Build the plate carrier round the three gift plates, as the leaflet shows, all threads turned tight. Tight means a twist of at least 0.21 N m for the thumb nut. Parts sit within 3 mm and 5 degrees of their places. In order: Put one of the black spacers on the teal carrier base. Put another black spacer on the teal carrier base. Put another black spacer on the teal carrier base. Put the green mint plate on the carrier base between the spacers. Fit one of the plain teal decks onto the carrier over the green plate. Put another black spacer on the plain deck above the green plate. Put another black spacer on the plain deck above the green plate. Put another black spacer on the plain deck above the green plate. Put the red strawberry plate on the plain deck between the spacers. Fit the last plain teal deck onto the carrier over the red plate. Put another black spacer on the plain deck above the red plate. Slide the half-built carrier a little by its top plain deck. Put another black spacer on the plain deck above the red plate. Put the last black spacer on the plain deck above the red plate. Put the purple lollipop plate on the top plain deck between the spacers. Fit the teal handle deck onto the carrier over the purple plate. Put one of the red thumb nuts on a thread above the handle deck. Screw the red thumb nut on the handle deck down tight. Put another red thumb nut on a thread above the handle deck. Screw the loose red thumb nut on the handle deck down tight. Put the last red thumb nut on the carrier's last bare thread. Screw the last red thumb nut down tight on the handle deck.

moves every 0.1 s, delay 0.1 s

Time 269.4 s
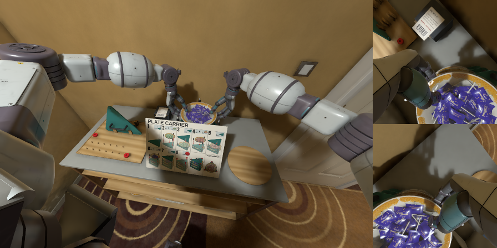C545 R543622396430571493570571507020t522542653i530583654m506580655e618558297 L497620403568571480567429479022t521457652i529415654m506416655e387532345 E522546

R500508501497500500500 L502507501498500502500
R500507501 L502507500
R500505500 L502506499499500501500
R499504499 L501504499
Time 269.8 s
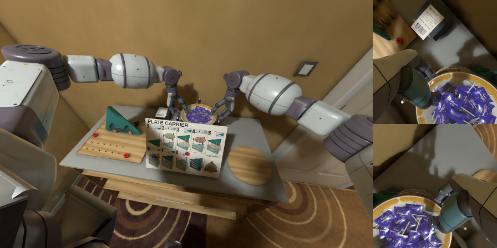C546 R543625396429569491569572505020t522542652i530583654m506580655e616560297 L497623403567571478568429480022t522457652i529415654m506416655e389533345 E522546

R499502499 L501502499
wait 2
R499501500t502506498i500493498m500494497 Lt502495499i500506499m500505498
Rt501502499i500498499m500498499 L501501500t501498499i500502499m500502499
Rt500499500i500501500m500501500 Lt500501500i500499500m500499500
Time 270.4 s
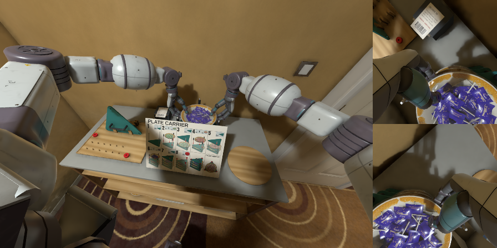C545 R543626396429570491569572505020t522541652i530583654m506580655e616561297 L497624403567571478568429481022t522458652i529415655m506416655e389533346 E522546

hold
Rt500499500m500501500 L501501499t500501500i500499500m500499500
Rt500498501i500501500 Lt500502500m500499500
Rt500496501i500503500m500503500 Lt500504501i500497500m500497500
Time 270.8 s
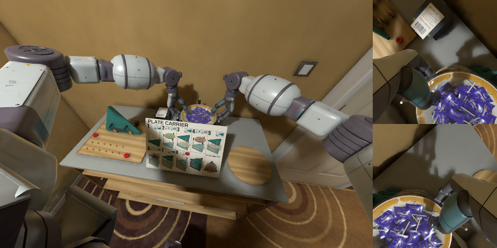C545 R543626396429570491570572505023t522541652i530585654m506582655e616560297 L497624403567571478568430481024t521458652i529413655m506414655e390533346 E522546

Rt500488501i500507500m500506500 Lt500512501i500493500m500494500
Rt500483500i500509500m500508499 Lt500518501
Rt500484500i500505500m500505499 Lt501518500i500497500m500498499
Rt500494500 L500499501t500507500
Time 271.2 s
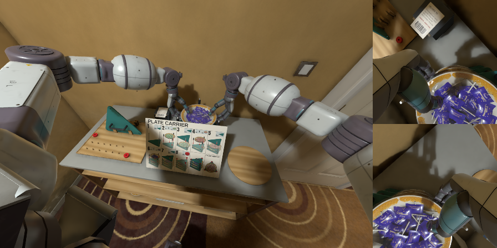C545 R543626396429570491570571505044t522527653i530593655m506589655e615561297 L497624403567571477569430481045t521472653i529406655m506409655e390534346 E522546

Rt500501500i500498500 Lt500499500i500502500
R501500499 L499500500i500502500
R504500499i500497500 L495500500i500503500
R509500499 L491500501
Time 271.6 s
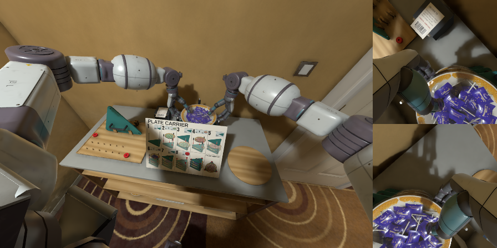C545 R543626396429570491570571505045t522525653i530591655m506590654e615560297 L497624403567571478569430481046t522475653i529408654m506409654e390534346 E522546

R515498499 L485498502
R519495498 L482495502
R517483498 L484483502
R512471498e509483497 L489471501e489488493
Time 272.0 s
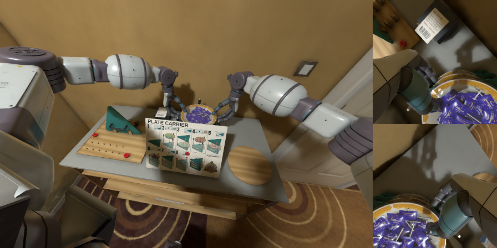C545 R550625395429570491570571505044t522526653i530590655m506590654e619560295 L490623404567571478569430481044t522474653i529410654m506409654e385534344 E522546

R508465499500500500500e507480499 L493466501e492485494
R506470499e504484499 L494469500
R503479499 L497479500
R501486501 L499486501
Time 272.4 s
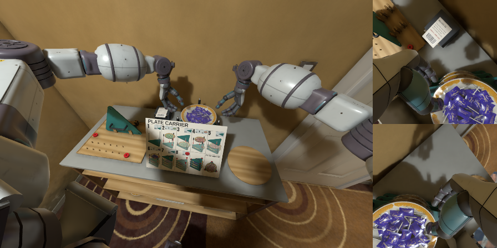C545 R553611395429570491570571505044t522526653i530590655m506590654e622553295 L487609404567571478569430481044t522474653i529410654m506409654e381529341 E522546

R500495501 L500495501
R500498501 L500498501
hold
hold
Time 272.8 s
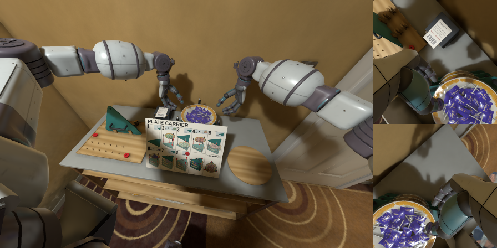C546 R553609395429570491570571504044t522526653i530590654m506590654e622552294 L487607404567571478569430481044t522474653i529410654m506409654e381528341 E522546

hold
hold
R505499498 L494501498501500502500t500497500i500503500m500503500
R512498496 L487502496503500504500t500499500i500501500m500500501
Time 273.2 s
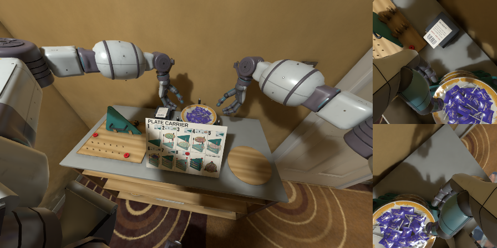C545 R553609395429570491570571505044t522526653i530590654m506590654e622552294 L487607404566571478569430481044t522474653i529410654m506409654e381528341 E522546

R524495492 L475502491506500507500t500495500i500503500m500501500
R533493487 L463504486507499510500t500499500m500502500
R540491484e524494478 L456505483509499512500t500498500m500502500
R545491483e525493476 L453506483510500513500t500493499i500505499m500504499
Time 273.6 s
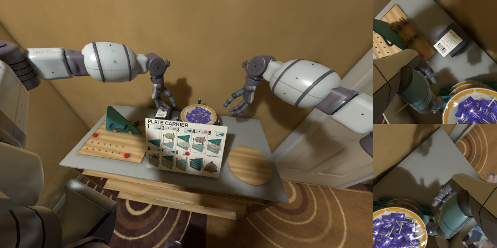C546 R565606391429570491570571505044t522526653i530590654m506590654e628551289 L474609400557580485577441475038t522471653i529413654m506412654e374527335 E522546

R547491483e525494475 L452507483510500514500t500499500i500501500m500502500
R547493483e523495475 L452508483509499515500t500497500i500502500
R546493483e521495475 L452508483509499514500t500503501i500498501
R546490484e519494476 L452507483510500514500
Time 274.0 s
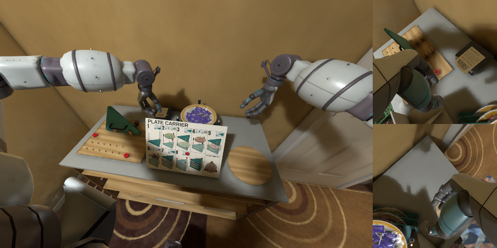C545 R585603383429570491570571504044t522526653i530590654m506590654e639548278 L452612393540592499587462469033t522468653i529415654m506414654e362528325 E522546

R542492484e516495478 L451509481510500515500
R536493486 L453509482510500515500
R526494491 L456509484511502514500
R516498495 L458511485512504514500
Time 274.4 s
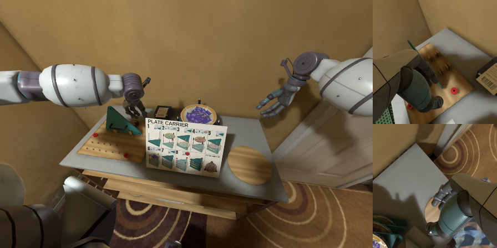C545 R602599377429570491570571505044t522526653i530590654m506590654e646546269 L430616387520597514592486464035t522470654i529414655m506414654e351533313 E522546

R507499498 L462512487512505514500
L466511488512507513500
L470511489512508512500
L473510490512509511500
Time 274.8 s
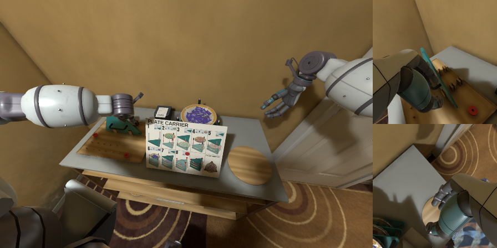C545 R605599376429570491570571505044t522526653i530590654m506590654e648546266 L414620381503595530589511455036t522470654i529414655m506414654e343538299 E522546

L476510491511510511500
L478510492511510511500
L480511493511511511500
L482511493511512510500e490500478
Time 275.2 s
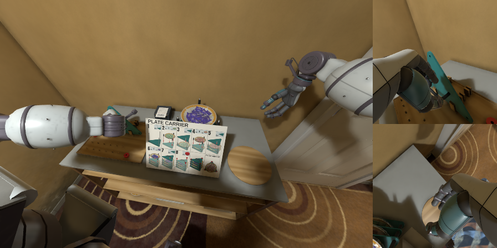C545 R605599376429570491570571505044t522526653i530590654m506590654e647546266 L403624379493589545578533447036t522470654i529414655m506414654e337541287 E522546

Re500498500 L483510494511512509500e493496480
L484510495511513509500e494493483
L485512495510513509500e495494486
L487509496510513509500
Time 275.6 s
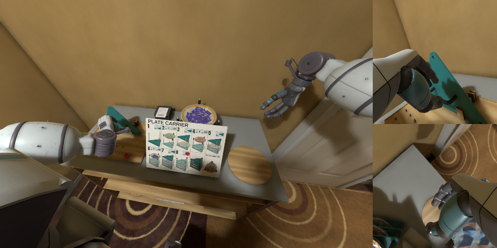C545 R605599376429570491570571504044t522526653i530590654m506590654e648546267 L396628377491579560561553440036t522470654i529414655m506414654e334540279 E522546

L488509496509513509500
L488510496509514509500e499493496
L488511497509514508500
L489511498509514508500
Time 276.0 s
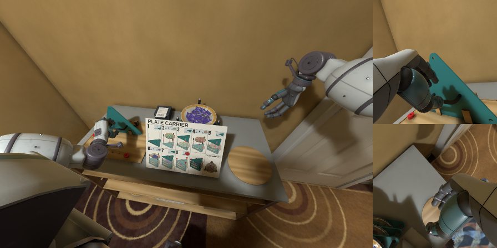C545 R605599376429570491570571505044t522526653i530590654m506590654e648546266 L391631376493569572539568438036t522470654i529414655m506414654e333538275 E522546

L491509499509514508500
L491509498509514508500e502499506
L491510498508514508500e502499507
L492510499508514508500e502502507
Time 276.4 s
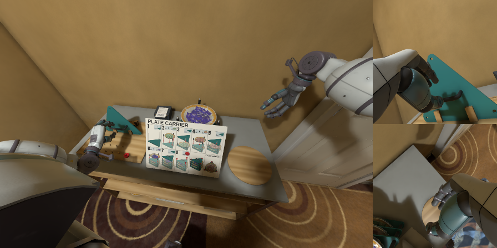C545 R605599376429570491570571505044t522526653i530590654m506590654e648546266 L387635375502558581517580442036t522470654i529414655m506414654e333536275 E522546

L492509500508514508500e503503509
R500501500 L492509499508513508500e503503510
L494507499506510506500e502502507
L496503500503507504500e502501505
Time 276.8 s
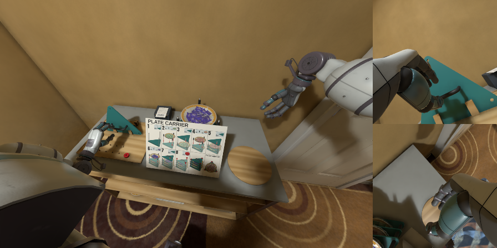C545 R605599376429570491570571504044t522526653i530590654m506590654e648546266 L384639375512549586496587451036t522470654i529414655m506414654e334538279 E522546

L498503499501503502500
L499500500501501500500
hold
hold
